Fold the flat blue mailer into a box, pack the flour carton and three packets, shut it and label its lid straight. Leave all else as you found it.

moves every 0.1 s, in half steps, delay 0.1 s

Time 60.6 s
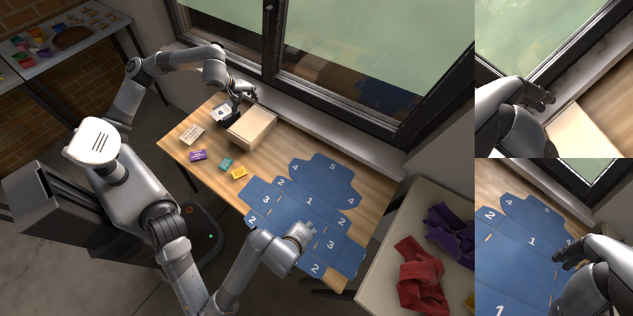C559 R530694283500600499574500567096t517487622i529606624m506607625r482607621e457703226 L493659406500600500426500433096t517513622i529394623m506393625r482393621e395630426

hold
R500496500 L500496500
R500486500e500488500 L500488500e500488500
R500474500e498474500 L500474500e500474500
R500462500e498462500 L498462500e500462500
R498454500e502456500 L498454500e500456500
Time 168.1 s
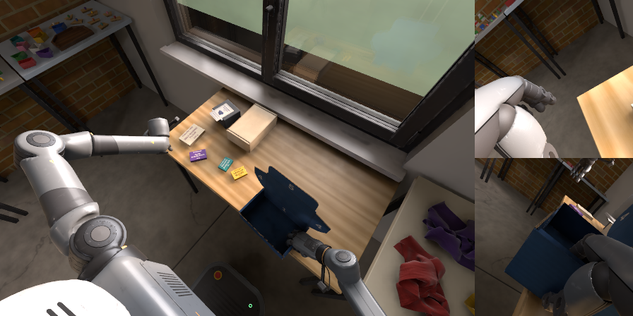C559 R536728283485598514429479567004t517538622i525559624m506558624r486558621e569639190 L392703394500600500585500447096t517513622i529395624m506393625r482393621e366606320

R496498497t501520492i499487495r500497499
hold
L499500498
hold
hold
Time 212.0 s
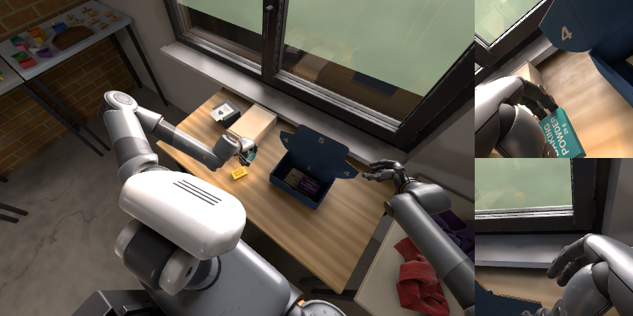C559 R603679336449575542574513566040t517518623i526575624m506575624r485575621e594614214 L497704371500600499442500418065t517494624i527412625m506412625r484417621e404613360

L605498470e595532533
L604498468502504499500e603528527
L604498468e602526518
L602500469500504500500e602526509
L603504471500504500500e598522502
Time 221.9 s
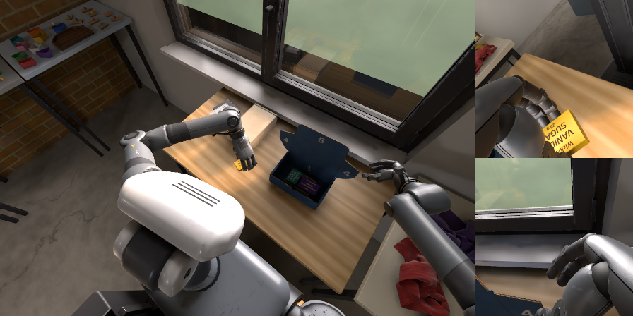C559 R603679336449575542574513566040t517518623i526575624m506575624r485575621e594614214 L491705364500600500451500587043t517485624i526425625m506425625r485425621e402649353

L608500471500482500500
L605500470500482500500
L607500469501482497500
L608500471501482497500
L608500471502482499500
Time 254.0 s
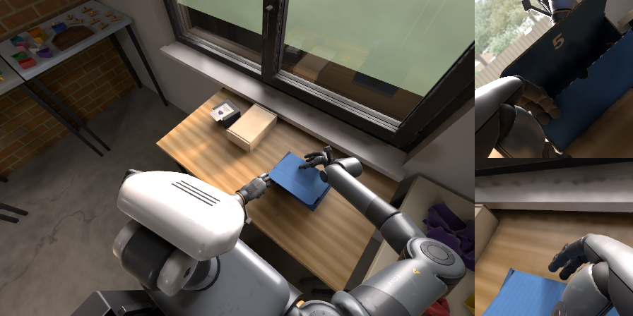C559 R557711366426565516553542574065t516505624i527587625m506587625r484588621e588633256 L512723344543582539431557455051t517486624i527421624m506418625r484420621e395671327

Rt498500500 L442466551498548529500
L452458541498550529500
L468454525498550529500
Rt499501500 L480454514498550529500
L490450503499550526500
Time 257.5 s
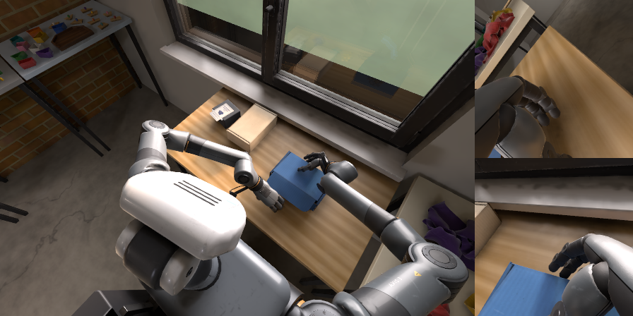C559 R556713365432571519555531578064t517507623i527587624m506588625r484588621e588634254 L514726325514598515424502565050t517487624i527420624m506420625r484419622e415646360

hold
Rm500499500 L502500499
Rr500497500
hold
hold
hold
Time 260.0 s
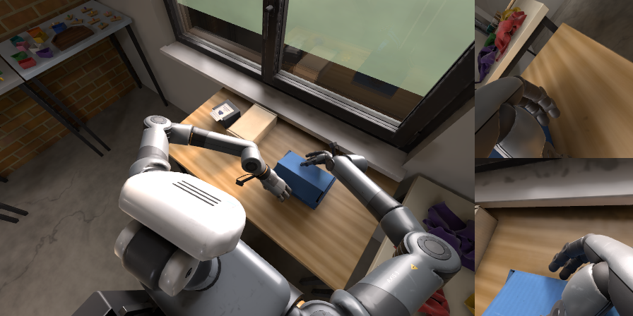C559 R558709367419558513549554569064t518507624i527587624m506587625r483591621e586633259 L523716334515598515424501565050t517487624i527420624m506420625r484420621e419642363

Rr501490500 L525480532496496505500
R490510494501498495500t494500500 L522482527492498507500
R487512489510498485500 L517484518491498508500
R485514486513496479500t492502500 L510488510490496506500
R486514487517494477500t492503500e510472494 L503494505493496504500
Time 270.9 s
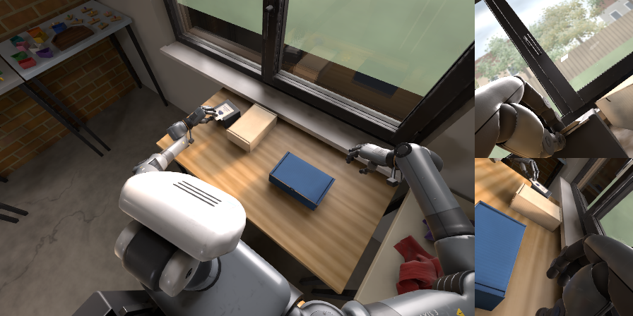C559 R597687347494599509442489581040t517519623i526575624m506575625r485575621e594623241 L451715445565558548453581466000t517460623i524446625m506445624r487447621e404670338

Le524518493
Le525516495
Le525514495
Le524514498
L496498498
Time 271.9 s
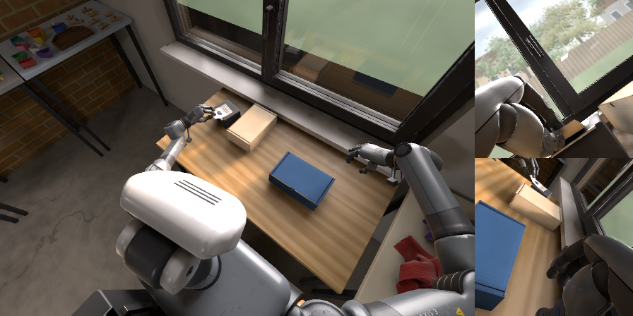C559 R597687347494599509442489581040t517519623i526575624m506575625r485575621e594623241 L449710443565559548453581465000t517459623i524447624m506445624r487450620e406675332

L488422486500496500500
L499406489498492501500
L526420474498490501500m500503499r500501499
L562454447500492500500
L584484429500494500500
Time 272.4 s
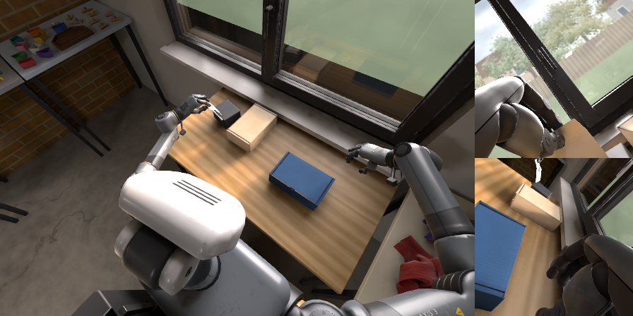C559 R597687347494599509442489581040t517519623i526575624m506575625r485575621e594623241 L448690439562560551454580462000t517459623i524447625m506445624r487450621e394674322

L592494423500496500500
L592498423500496500500
L589500422500496500500
L589500422500496500500
L590500424498496501500
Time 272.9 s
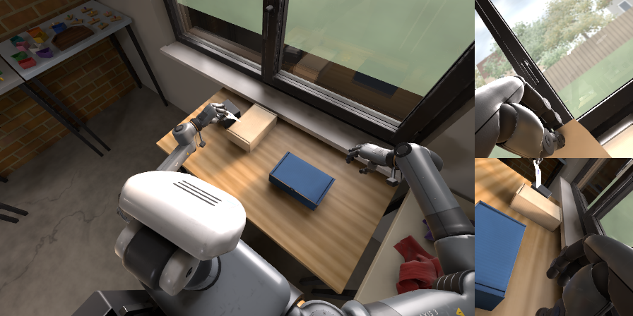C559 R597687347494599509442489581040t517519623i526575624m506575625r485575621e594623241 L471688419559561554455579459000t517459623i524448624m506445624r487451620e394679306

L590500424498496501500
L590500424
L589500422500498500500
L589500422498496501500
L589500422498494501500e542520469
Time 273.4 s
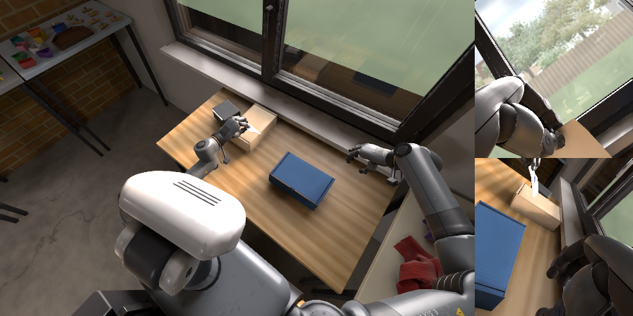C559 R597687347494599509442489581040t517519623i526575624m506575625r485575621e594623241 L495688398556562555456579457000t517459623i524448624m506445624r487451620e400685296

L590500424
L590500424500496500500
L590500424498496501500e555516471
L590500424498496501500e532510505
L587502423498496501500e521508532
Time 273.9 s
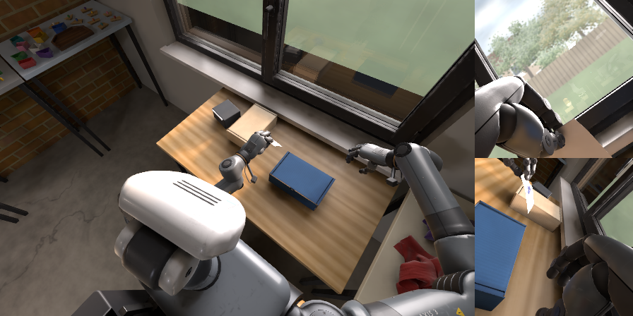C559 R597687347494599509442489581040t517519623i526575624m506575625r485575621e594623241 L520688377552563558458578454000t517459623i524448625m506445624r487451620e414690286

L587502423e526508542
L587502423498498501500e540510546
L590500424499496503500e551508558
L589500422499496503500e563504570
L564502443e549500555
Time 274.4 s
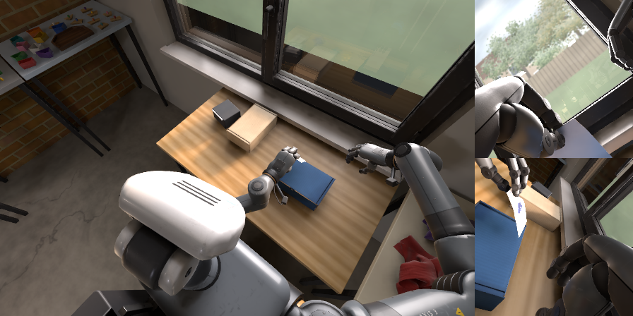C559 R597687347494599509442489581040t517519623i526575624m506575625r485575621e594623241 L544688356549564559459577451000t517459623i524448624m506445624r487451620e424692298

L527502475e523498524
Le505498504
hold
hold
hold
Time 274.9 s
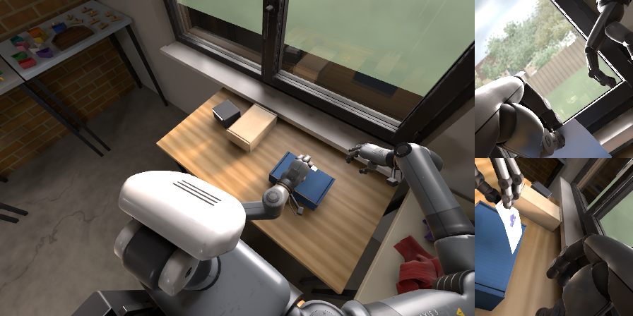C559 R597687347494599509442489581040t517519623i526575624m506575625r485575621e594623241 L552689349549564560459577451000t517459623i524448624m506445624r487451620e431692305

L497524499498494492500
L495542499496490484500
L496532498498494488500
hold
hold
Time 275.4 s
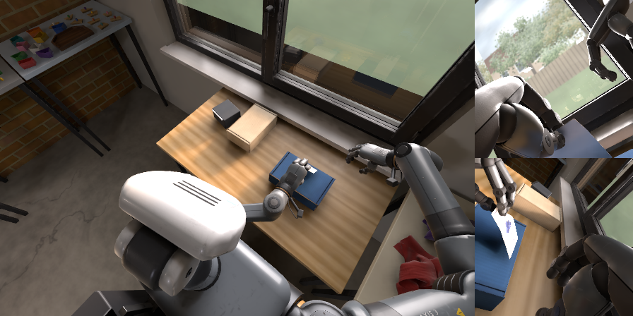C559 R597687347494599509442489581040t517519623i526575624m506575625r485575621e594623241 L552694348551561561467579448000t517459623i524448624m506445624r487451620e430692304

hold
L500510500500498500500t502483493i499510495m500506497
L500522500t504473487i499516492m500509495r500502499
L493532492500498500500
L486536483
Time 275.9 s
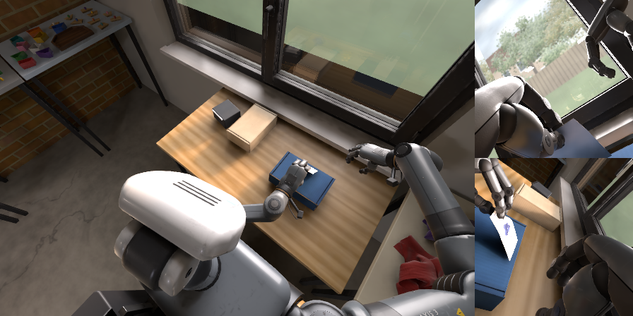C559 R597687347494599509442489581040t517519623i526575624m506575625r485575621e594623241 L552697349550561561468579448000t516459623i524448624m506445624r487451620e430692304

L484538479
L484538479
L483542482i499516492
L487538485498500501500t503480491i499512495m500507497
L493522492489500509500t501493498i500504499m500502499
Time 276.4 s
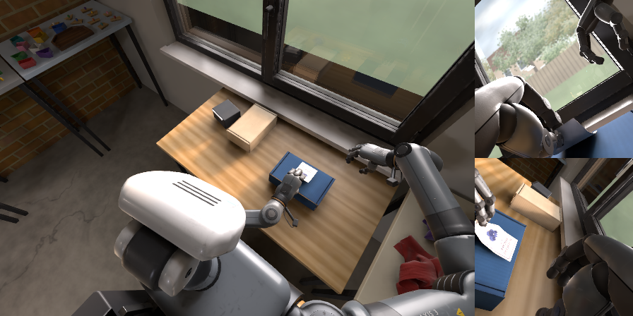C559 R597687347494599509442489581040t517519623i526575624m506575625r485575621e594623241 L548707344550561561468579448000t516458623i524448624m506446624r487453619e426692303

L500504500479500516500t500501500i500499500m500499500r500499500
L502496503474500519500t500501500r500499500e510504481
L503494505475500521500t500502499i500498499m500498500r500498500e514502501
L503494505475500521500t500501500m500498500e519502512
L504494502475500521500t500501500e523500517
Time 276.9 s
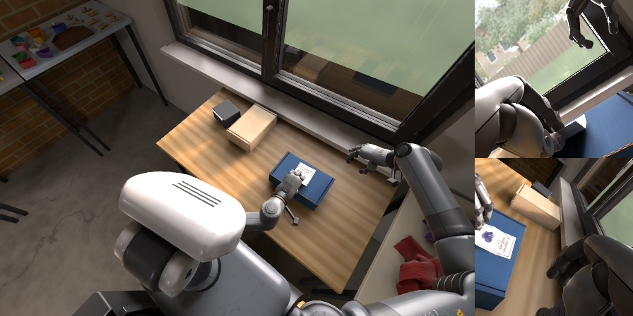C559 R597687347494599509442489581040t517519623i526575624m506575625r485575621e594623241 L547710343540577550458564435000t516460623i524446624m506444624r487450619e428693300

L504494502475500521500m500501500e526498525
L504494502475500521500t500503500i500497501m500498500r500497500e529496532
L505498504474500519500t500511500i501491501m500493500r499489501e531496535
L506500506474500519500t501513501i501491501m500492501r499488501e533494539
L507500508475500521500t501512500r499490501e535490542
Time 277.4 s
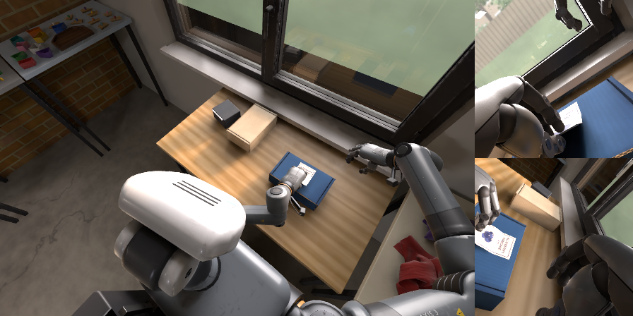C559 R597687347494599509442489581040t517519623i526575624m506575625r485575621e594623241 L547710343524592529449538423006t516464623i525442624m506441624r487446620e434692307

L507500508475500521500t501509500i500497500r499494501e538488543
L506502506475500521500m500499500e538486543
L506502506477500520500e536484544
L506500506477500520500t501501501r500499500e536480544
L504502507477500520500t501502500r500501500e536478539
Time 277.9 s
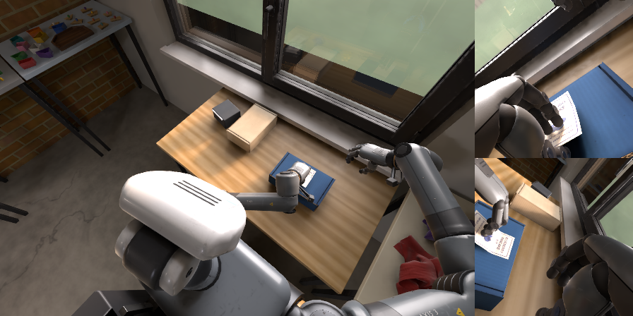C559 R597687347494599509442489581040t517519623i526575624m506575625r485575621e594623241 L548710345506600507444509418025t517477623i525435625m506435625r486435621e444689318

L504502507481502515500i500498500m500498500r500498500e528484525
L506504506487502510500t500503500i501493500m500493500r499493500e520490514
L505504504488502507500t499503500i501490500m500490500r499490500e514492513
L504504502491502508500t500503501r499492500
L503506505491504508500e511488519
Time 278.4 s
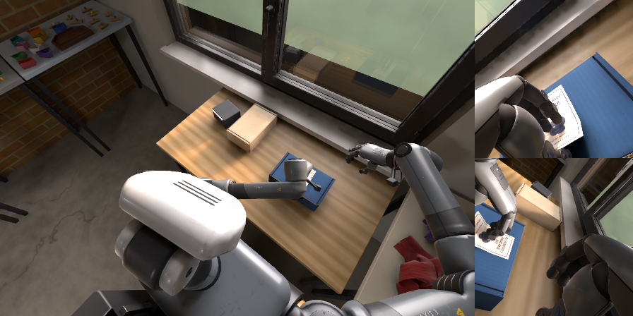C559 R597687347494599509442489581040t517519623i526575624m506575625r485575621e594623241 L549711346493599491443488419035t517480623i526429625m506429625r485429621e451685325

L503506505491504508500t500502500r500498500e511486524
L503506505491502508500
L502506503491502508500t499503500i500497500m500498500r500498500
L499506498t500507500i501489500m500493500r499493500
L494506494500500500500t500511500i502482500m500487500r499489500
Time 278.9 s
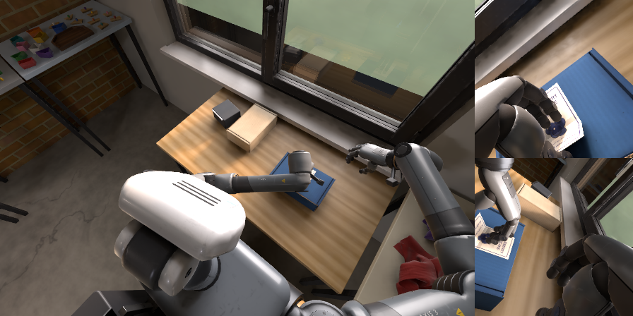C559 R597687347494599509442489581040t517519623i526575624m506575625r485575621e594623241 L550712346486597483442478422041t517483623i526427624m506425624r485424621e455682329

L492506491503500498500i502480500m500485500
L492508491505500497500i502481500m500486500
L493510492503500498500i501484499m500490500r500498500
L493510492503500498500i501487499
L493512492503500498500m500497500
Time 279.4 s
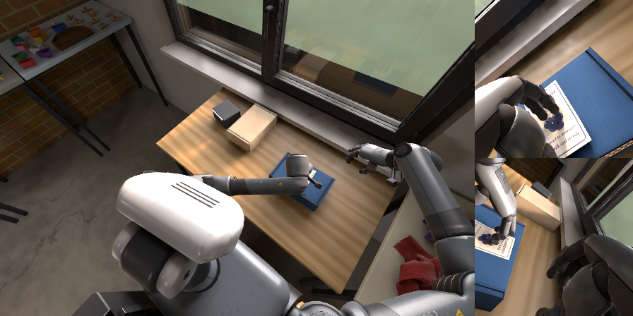C559 R597686347494599509442489581040t517519623i526575624m506575625r485575621e594623241 L548711344488598486441482421067t517494624i527412624m506409624r484413621e452683328

R501502502 L493508495502500496500r500499500
L498496501508504493500i500496500m500501501
L508484509511508491500t500499500i500503501r500501500
L526482529i499508501m500505501r500501500
L536496546498502501500t500501500r500499500
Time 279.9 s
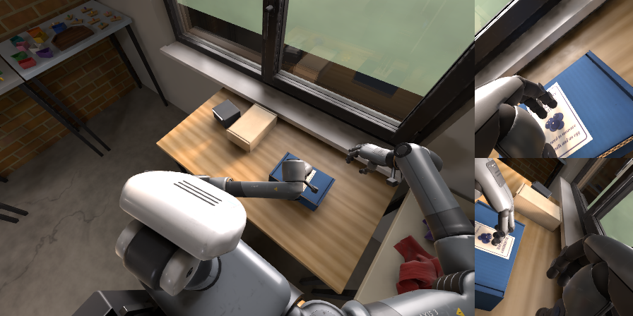C559 R597687347494599509442489581040t517519623i526575624m506575625r485575621e594623241 L548710344494600493438491422072t517494623i528403624m506407624r484412621e448684328

L529518534491502505500t500501500i500502500m500500499
L513532515491500505500i500503500m500502500e511492507
L501526502506500494500
L493522495520500486500
L492522493526500481500
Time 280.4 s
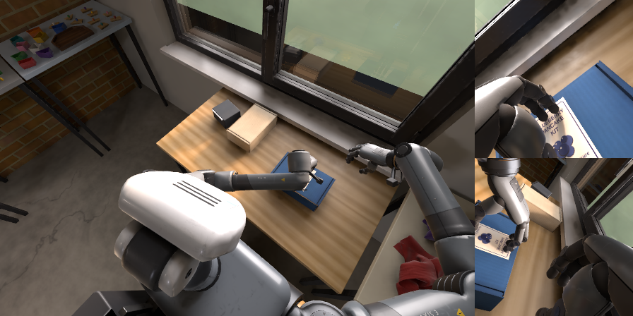C559 R597687347494599509442489581040t517519623i526575624m506575625r485575621e594623241 L554712351495600493437491423066t517494623i527412624m506412624r484412621e453681331

L492518493525500479500m500500501
L493512495514500488500
hold
hold
hold
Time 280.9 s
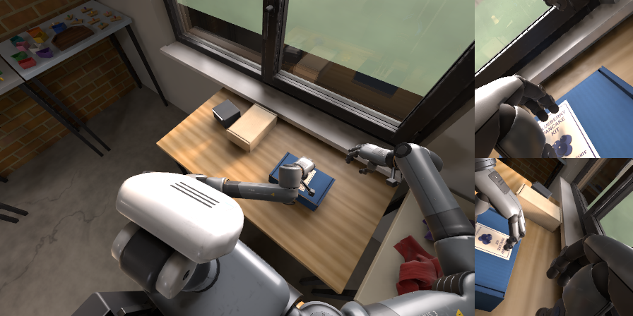C559 R597686347494599509442489581040t517519623i526575624m506575625r485575621e594623241 L553713350508599509437512423065t517494623i527412625m506412625r484412621e445684329

L497490499
L493460504t500501501
L477440520503502498500
L456444536502506499500e463488528
L437456552501510502500e443484533
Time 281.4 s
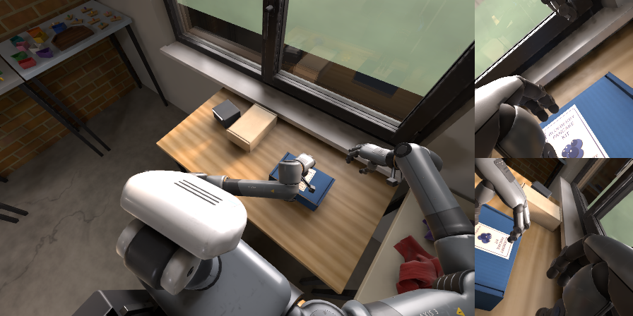C559 R597687347494599509442489581040t517519623i526575624m506575625r485575621e594623241 L551706352508599509437512424067t517495624i527412625m506412625r484412621e444683330

L426466565499510503500e431482528
L424472569497510502500e426480524
L423474567497512502500e428476523
L425472566499512503500e429472520
L423470567499510503500
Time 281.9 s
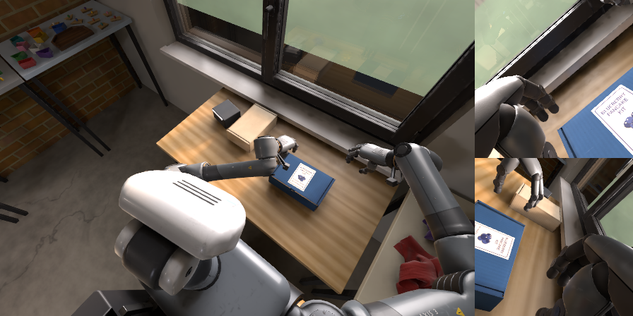C559 R597687347494599509442489581040t517519623i526575624m506575625r485575621e594623241 L532696369507600507429510430067t517495624i527412625m506412625r484412621e426678338

L423472567497510502500
L430474563497510502500
L456484539
L485494513
hold
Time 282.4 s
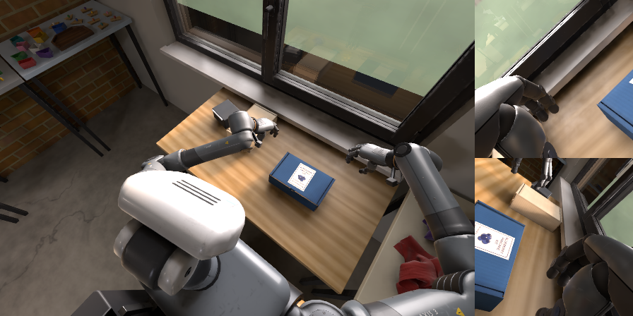C559 R597687347494599509442489581040t517519623i526575624m506575625r485575621e594623241 L514689384506600504423507436067t517495624i527412625m506412625r484412621e410671341

hold
hold
hold
hold
hold
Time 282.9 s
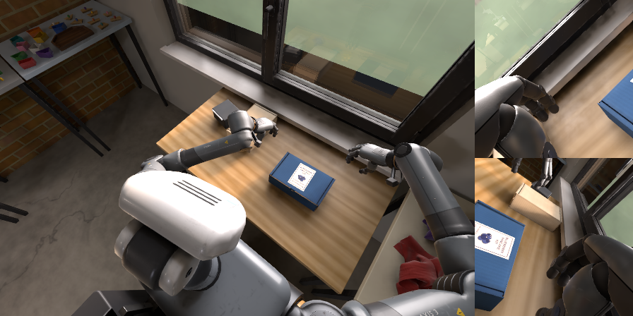C559 R597687347494599509442489581040t517519623i526575624m506575625r485575621e594623241 L514689384506600504423507436067t517495624i527412625m506412625r484412621e410671341

hold
hold
hold
hold
hold
